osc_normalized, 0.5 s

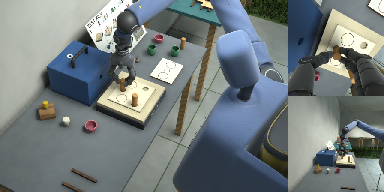R 655 -66 930, -1 0 -100, -81 -59 1, 14, tips 0 -20 176, 15 17 178, -15 17 178. Base. Camera -203 842 2164, 42 -54 -73, -75 -66 5

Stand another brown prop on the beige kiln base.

[0.001, -0.001, -0.004, 0.000, 0.000, 0.000, 0.57, 0.000, -0.079, 0.008, 0.000, 0.082, 0.007, 0.000, 0.077, 0.007, 0.000, 0.000, 0.000]
